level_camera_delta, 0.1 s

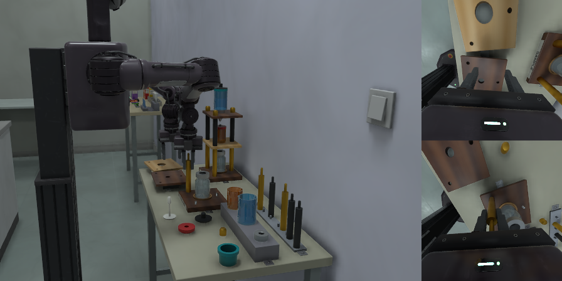R -84 470 1517, 0 100 0, 100 0 3, 20. L -171 489 1729, 0 100 0, 96 0 27, 61. Base. Camera 602, 0 23 97, 100 -1 0

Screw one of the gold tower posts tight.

R500500501501559499494 L500500500 B500500500
